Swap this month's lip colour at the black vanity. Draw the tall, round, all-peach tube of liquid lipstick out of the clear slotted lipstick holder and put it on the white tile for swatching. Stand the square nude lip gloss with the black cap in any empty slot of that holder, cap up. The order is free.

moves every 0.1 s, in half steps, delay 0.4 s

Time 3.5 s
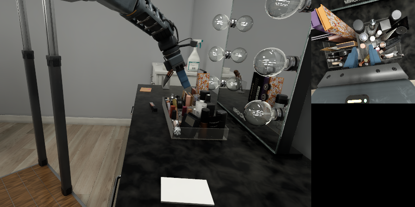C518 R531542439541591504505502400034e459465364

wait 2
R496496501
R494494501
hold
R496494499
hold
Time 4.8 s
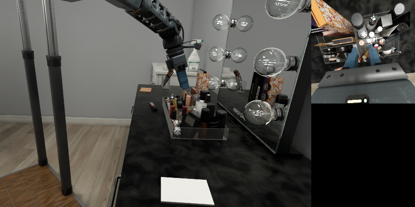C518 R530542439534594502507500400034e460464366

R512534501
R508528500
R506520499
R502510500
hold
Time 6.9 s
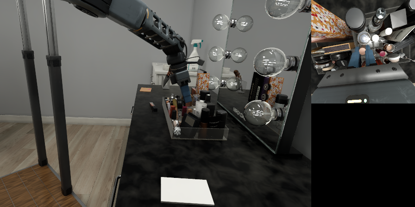C518 R535557440534594502505500400017e461473373

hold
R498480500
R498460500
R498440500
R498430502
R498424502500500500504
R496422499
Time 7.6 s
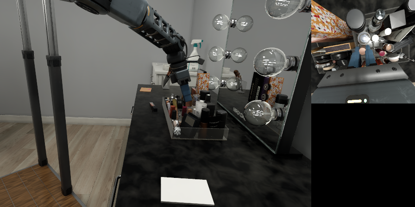C518 R535553440534594502505500400018e461470372

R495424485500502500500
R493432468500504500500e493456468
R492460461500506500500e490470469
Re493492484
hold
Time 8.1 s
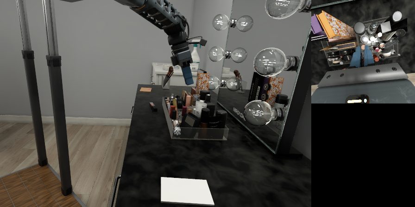C518 R535536440534594502505500400011e462462369

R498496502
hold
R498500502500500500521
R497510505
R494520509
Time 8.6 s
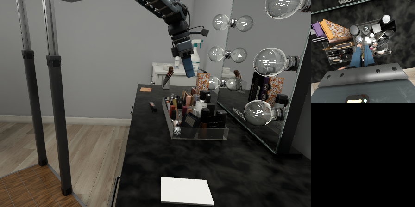C518 R534530434534594501502500400012e460457364

R494528511
R493534513500498498500
R493540515
R493542515500498500500
R493542515
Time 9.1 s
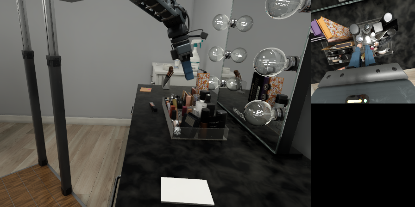C518 R534534435534594501502500400025e461459365

R495542513
R498540510e502520517
R503536507
R505532503
R508530502
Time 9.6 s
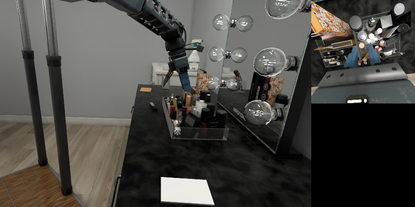C518 R533547439534594501503500400033e461467369

R508524500
R506516499
hold
R498498502
R496496501500498500478
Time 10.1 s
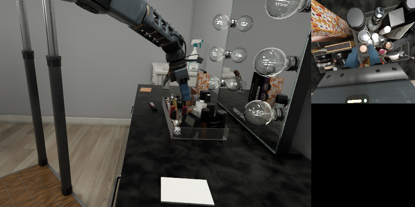C518 R534556440534594501503500400033e461471373

hold
hold
R498496500
hold
hold
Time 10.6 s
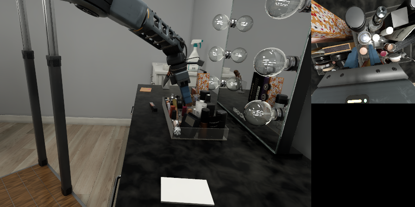C518 R535557440534594501504500400033e461473374

hold
hold
R498496500500500498493
R498496500500500498504
hold
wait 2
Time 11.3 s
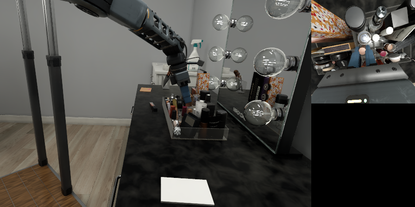C518 R535557440534594502504500400018e461473374

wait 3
R498480502
R498460502
R498440500
R498430500
R498424500e506456489
R498422500e506452489
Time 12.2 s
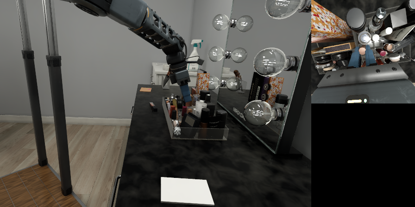C518 R535554440534594502504500400018e461471373

R495424487500502502500e500456482
R492432470500506502500e492460470
R488456434500510500500
R482484406500512500500
R479498389500514500500
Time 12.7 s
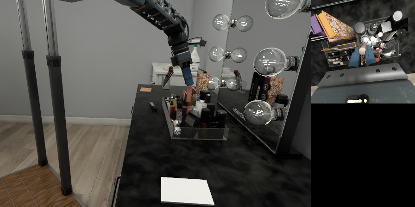C518 R535535439534594501503500400018e462460369

R477500389500516500500
R477500389500516500500e453494432
R479500389500514500500e453490436
R479500389498514500500
R479500389498516500500
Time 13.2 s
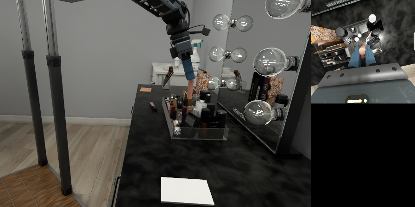C518 R531530416534594497492500400018e453457351

R479498389500516500500
R479500389500514502500
R479500389500514502500e450492456
R479500391500516500500
R479498389498516500500
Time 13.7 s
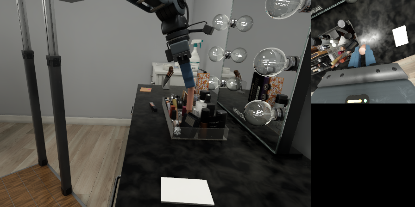C518 R527531389534594493479500402018e442456338

R479502391498514500500
R480510393500514500500
R481522402500514500500e460508477
R483544418498512500500
R487564440498508500500
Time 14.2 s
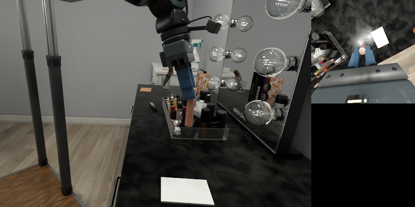C518 R522532359532594488466499406018e428455326

R491578465
R495576485500502500500
R497558497
R498536502
R500516502
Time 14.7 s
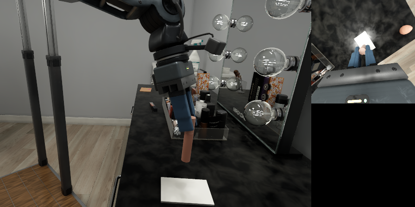C518 R519544337530594485457499410018e419460321

R500504502
hold
hold
hold
hold
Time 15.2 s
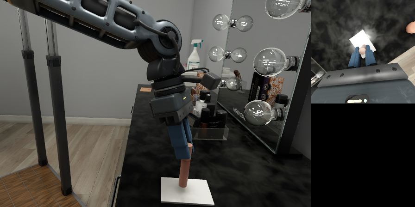C518 R518556336530594485456499410018e419469323

hold
R500496502
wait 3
R498498502
R498502502
R498506502
R500508502
R500508500
R498508500e503500503
R498506500
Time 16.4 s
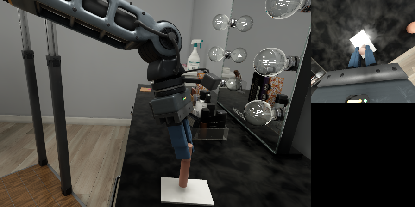C518 R519557336530594485456499410018e420470323

R498506502
R498496502
hold
hold
hold
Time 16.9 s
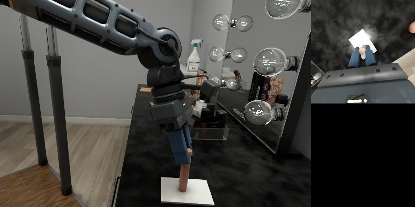C518 R519560336530594485456499410018e420471324

hold
hold
R500496502500500500516
hold
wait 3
R495488503
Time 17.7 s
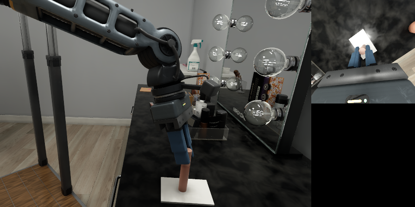C518 R519560336530594485456499410018e420471324

R491472504
R484452507
R479436514
R479440540505506503500
R480460571510514508500
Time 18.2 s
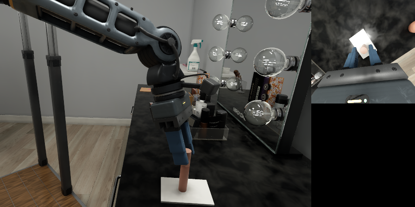C518 R518557337530594485456499410034e419469323

R486482599516518512500e533496517
R488496612517520514500e542504525
R489500614519522514500
R489500614519524516500
R489500614519524516500
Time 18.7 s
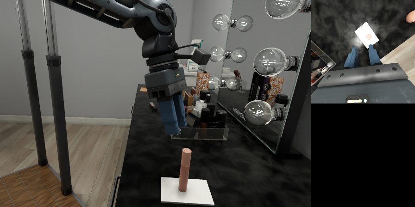C518 R513546348526596488450502413034e418464321

R491500617519522514500e543522538
R489502614519522514500e540522540
R489500614521522515500e538526541
R489500616521522515500e536528543
R491500615519522514500
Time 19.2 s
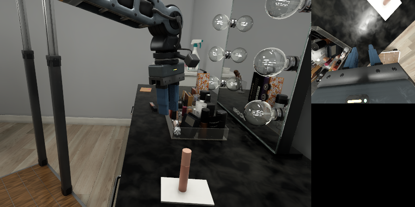C518 R510547378510599501433508426034e429468329

R491500617519522514500
R491498615519522514500
R489498614519522514500e528530549
R491498617519522514500e526530551
R491500615519522514500e523530552
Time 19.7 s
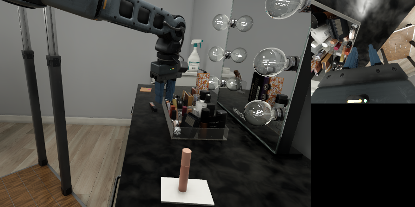C518 R508548412497598520417509445034e441477343

R491502615520522513500e519534551
R490512610518522512500e515538552
R489530604516518512500e512542556
R489546586512512509500
R491558561507508504500
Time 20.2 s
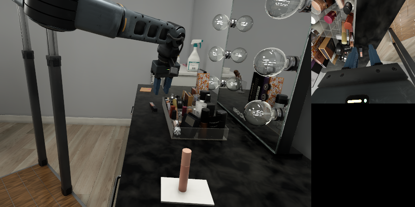C518 R506548442489592538407504465034e448485357

R491554539
R493540523
R496522509
hold
hold
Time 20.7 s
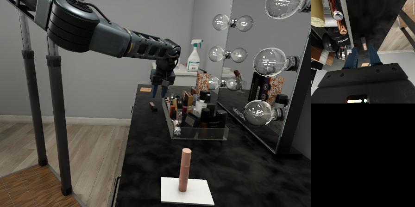C518 R504559462487587548403500475034e450494369

hold
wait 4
R497496497
hold
hold
R498498502
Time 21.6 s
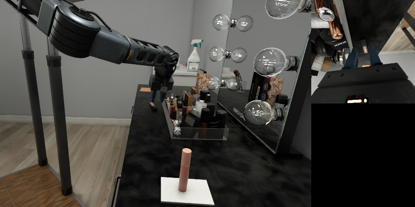C518 R503564464488587548403500475034e449497372

R496506507
R493516513502500500500
R490528516e499510514
R490532518
R492532519
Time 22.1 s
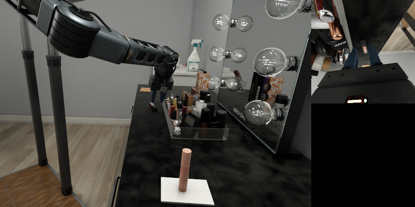C518 R503564464488587548403500475034e449497372

R492528519
R493522515
R495516511
R496508507
hold
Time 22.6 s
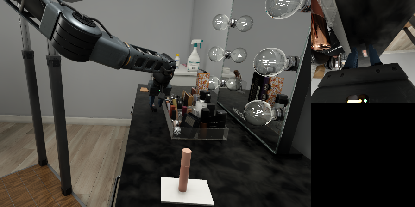C518 R502572468487586549403500475034e449500376

hold
R498496500500500500477
hold
hold
hold
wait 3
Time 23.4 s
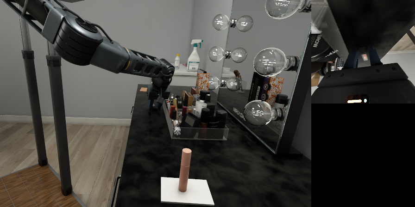C518 R501576471487586549403500475034e448503379

hold
hold
R498496500500500500494
hold
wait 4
R498478500
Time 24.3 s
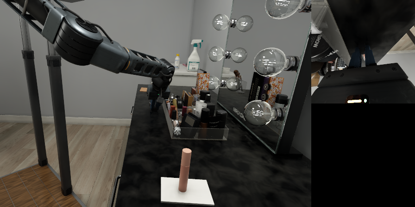C518 R501576470487586549403500475016e448503379

R498458500
R503432497497496495500e515466479
R508416492492492490500e524450476
R516416481482482478500e529436478
R522430472474474468500e531430482
R527442469471470463500e529430488
R531448470472468461500e526434491
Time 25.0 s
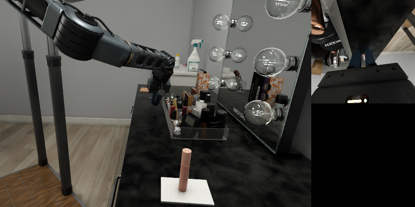C518 R502566470489588547404502473016e450499376

R529450470470468461500
R530450468470470461500
R532450468470470461500
R531452470472470461500
R531456472472470461500
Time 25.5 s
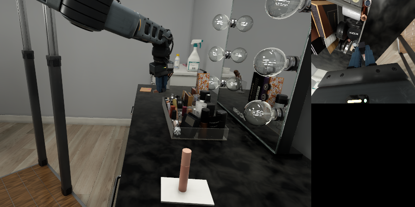C518 R509549462512597522420522445016e459478372

R531460470470470461500e508448492
R533462470470470461500e506450491
R533464470470468461500e504458493
R533470470470468461500e502466492
R533476470472470461500
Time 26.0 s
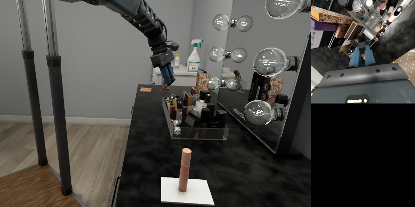C518 R517539454540591506445529421016e461467370

R533482470472470461500
R533484470470470461500
R530496474471472463500
R527510479476476468500
R519532486486484481500
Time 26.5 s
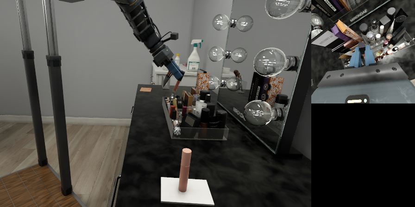C518 R527533446570572499480518404016e462456368

R510546494494492490500
R502546498
R500534500
R500518500
hold
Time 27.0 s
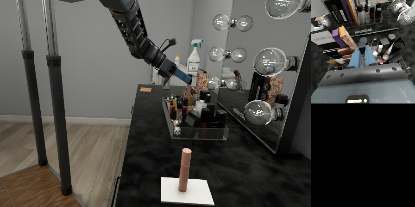C518 R534539441586550503503501400016e461461366

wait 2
R498496500
R500500498
R502504498
R500506500
R498506500
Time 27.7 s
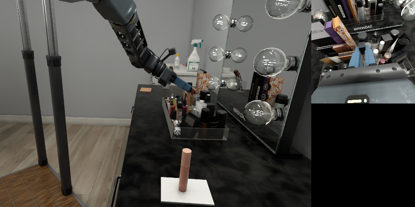C518 R535544441586550503504501400016e461465367

R498506500
R498506500
R498506502
R498508500
R498508500
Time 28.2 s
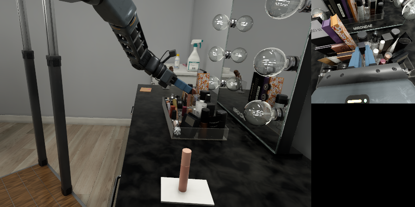C518 R536546441586550503503501400016e461467368

R498506500e503502507
R496506501
R498506502498500500500
R498506502
R498506500
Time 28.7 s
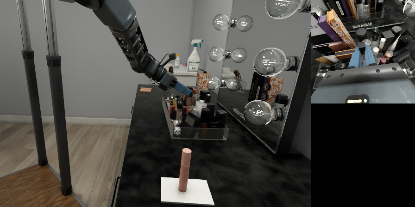C518 R536549440586550503503501400016e460469368

R496508499
R496508499
R498506500
R498506500
R498506502
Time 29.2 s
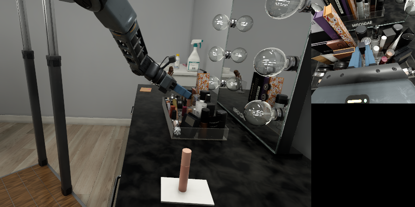C518 R536552441586550503503500400016e461470370

R498508502
R498506500
R498506500
R498506500
R498508502
